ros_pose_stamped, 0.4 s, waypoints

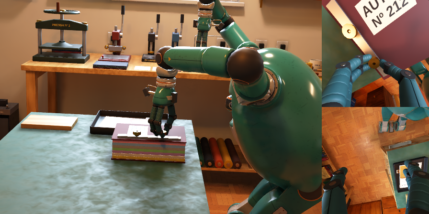R 308 -226 280, 0 0 -100, 0 100 0, 126, tips 0 -75 146, 12 74 147, -12 74 147. L 346 360 97, 1 0 -100, -44 -90 -1, 14, tips 0 15 144, 12 -16 146, -12 -16 146. Base. Camera 79 1731 538, 19 -95 -25, -98 -21 5
right_pose: {position: {x: 0.3082, y: -0.2263, z: 0.2804}, orientation: {x: -0.001, y: 1.000, z: 0.001, w: 0.001}}
right_gripper: {position: 0.1261}
right_thumb: {thumb_x: 0.0000, thumb_y: -0.0749, thumb_z: 0.1456}
right_index: {index_x: 0.0115, index_y: 0.0736, index_z: 0.1467}
right_middle: {middle_x: -0.0115, middle_y: 0.0736, middle_z: 0.1467}
left_pose: {position: {x: 0.3457, y: 0.3595, z: 0.0972}, orientation: {x: -0.974, y: 0.225, z: -0.003, w: 0.003}}
left_gripper: {position: 0.0144}
left_thumb: {thumb_x: 0.0000, thumb_y: 0.0154, thumb_z: 0.1443}
left_index: {index_x: 0.0115, index_y: -0.0161, index_z: 0.1460}
left_middle: {middle_x: -0.0115, middle_y: -0.0162, middle_z: 0.1456}
base: {forward: 0.0000, left: 0.0000, turn_left: 0.000}

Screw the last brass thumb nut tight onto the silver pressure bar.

right_pose: {position: {x: 0.3093, y: -0.2267, z: 0.2804}, orientation: {x: 0.000, y: 1.000, z: 0.000, w: 0.001}}
left_pose: {position: {x: 0.3457, y: 0.3595, z: 0.0992}, orientation: {x: -0.783, y: 0.622, z: -0.004, w: 0.006}}
left_gripper: {position: 0.0000}
left_thumb: {thumb_x: 0.0000, thumb_y: -0.0036, thumb_z: 0.1353}
left_index: {index_x: 0.0115, index_y: -0.0001, index_z: 0.1400}
left_middle: {middle_x: -0.0115, middle_y: -0.0003, middle_z: 0.1397}
base: {forward: 0.0000, left: 0.0001, turn_left: 0.000}
